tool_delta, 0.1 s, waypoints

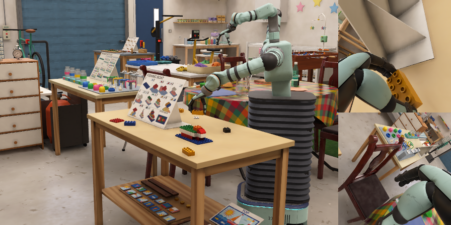R 387 129 2943, 0 100 0, -80 0 59, 81, tips 13 -10 103, 18 89 104, 3 90 105. L 157 458 2179, 0 100 1, 92 0 -40, 58, tips 13 0 105, 18 -71 105, 4 -71 105. Base. Camera 563, 0 21 98, 100 0 0

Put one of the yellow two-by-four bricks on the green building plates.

R501500500500501500500t500500500i500500500 L458504495500499474486t500480500i500513499m500508499 B500500500
